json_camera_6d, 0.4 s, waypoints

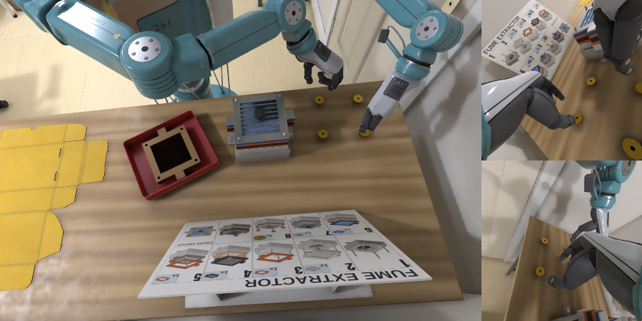R 206 -199 718, 10 36 93, 90 37 -24, 25, tips 16 19 124, 15 74 125, 6 44 74. L 315 -99 688, 6 37 93, 56 -79 27, 25, tips 15 -19 125, 15 -74 125, 6 -44 74. Base. Camera 705, -9 -37 -92
{"right": {"position": [0.206, -0.199, 0.718], "rotation": [0.434, -0.855, 0.284, 0.895, 0.374, -0.243], "gripper": 0.025, "thumb": [0.016, 0.019, 0.124], "index": [0.015, 0.074, 0.125], "middle": [0.006, 0.044, 0.074]}, "left": {"position": [0.315, -0.099, 0.688], "rotation": [-0.830, -0.499, 0.251, 0.555, -0.786, 0.273], "gripper": 0.025, "thumb": [0.015, -0.019, 0.125], "index": [0.015, -0.074, 0.125], "middle": [0.006, -0.044, 0.074]}, "base": [0.000, 0.000, 0.000]}

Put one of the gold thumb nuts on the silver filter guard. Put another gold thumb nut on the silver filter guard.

{"right": {"position": [0.222, -0.189, 0.757], "rotation": [0.390, -0.867, 0.311, 0.917, 0.335, -0.217], "gripper": 0.025, "thumb": [0.016, 0.019, 0.124], "index": [0.015, 0.074, 0.124], "middle": [0.006, 0.044, 0.074]}, "left": {"position": [0.326, -0.090, 0.709], "rotation": [-0.808, -0.519, 0.280, 0.583, -0.772, 0.253], "gripper": 0.025, "thumb": [0.016, -0.020, 0.124], "index": [0.016, -0.074, 0.125], "middle": [0.006, -0.044, 0.073]}, "base": [0.000, 0.000, 0.000]}
